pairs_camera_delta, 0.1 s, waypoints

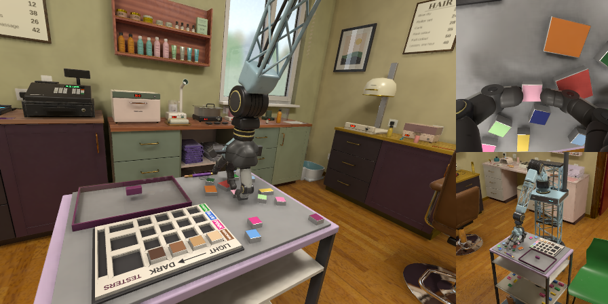R 24 124 670, -11 93 35, -34 -37 86, 21, tips 0 -23 158, 30 125 157, 0 21 160, -30 124 157. Base. Camera 329, 8 -96 -28

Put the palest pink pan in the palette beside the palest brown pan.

position x=+0 y=+0 z=+0 rotation rx=+0.0 ry=-0.5 rz=-0.2 grip=-1 thumb thumb_x=+0 thumb_y=+0 thumb_z=+0 index index_x=+0 index_y=-2 index_z=+2 middle middle_x=+0 middle_y=-2 middle_z=+0 ring ring_x=+0 ring_y=-2 ring_z=+2 | base forward=+0 left=+0 turn_left=+0.0
